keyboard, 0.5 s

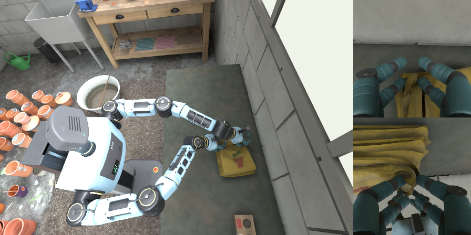R 150 901 352, 72 65 25, -21 -14 97, 11, tips 19 -14 130, 19 12 130, -19 12 130, -19 -11 130. L 280 901 364, 69 72 5, 4 3 -100, 15, tips 19 16 131, 19 -15 131, -19 -18 131, -19 17 131. Base. Camera 1805, -10 86 50, 99 11 0

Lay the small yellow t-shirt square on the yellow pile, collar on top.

R> a1 r1 w10 z22 thumb 0 -7 0 index 0 7 0 middle 0 7 0 ring 0 -7 0 L> a2 w10 i1 z18 thumb 0 7 0 index 0 -7 0 middle 0 -6 0 ring 0 4 0
